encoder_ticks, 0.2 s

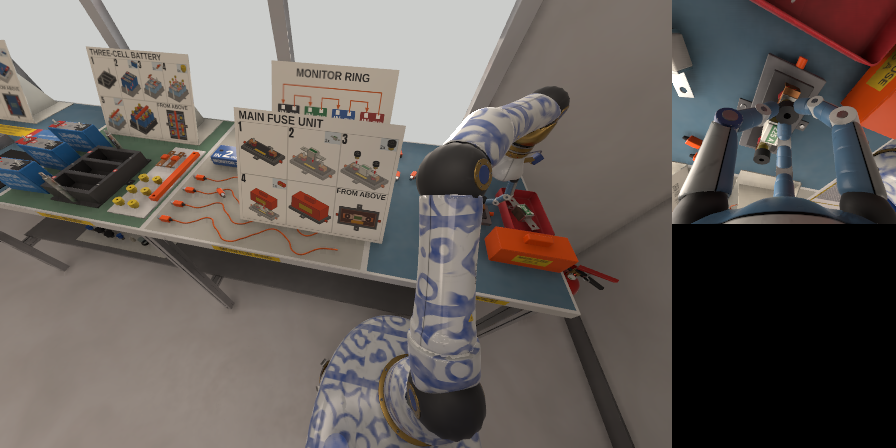R joints -21 44 -66 75 39 85 144, 555 -145 66, -1 -1 -100, -99 10 1, 21, tips 0 -15 146, 19 11 146, -15 10 147. Torso joints 375. Base. Camera 13 167 542, 60 13 -79, 21 -98 0
1810,2547,1292,2905,2492,3017,3688,21,0,-15,146,19,11,146,-15,10,147,375,0,0,2048

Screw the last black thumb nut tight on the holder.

1810,2548,1293,2905,2492,3017,3690,6,0,-4,140,8,2,141,-2,2,140,375,0,0,2048
